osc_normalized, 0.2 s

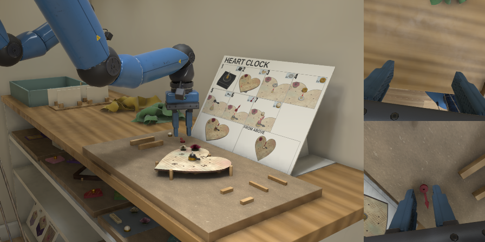R 580 -202 56, 0 0 -100, -70 71 0, 28. L 602 213 191, 6 -5 -100, -35 -94 3, 94. Base. Camera -329 -886 384, 77 58 -25, 60 -80 -1

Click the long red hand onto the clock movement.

[-0.004, -0.008, -0.039, 0.014, 0.003, -0.013, 0.41, 0.000, 0.000, 0.000, 0.000, 0.000, 0.000, -1.00, 0.000, 0.000, 0.000]
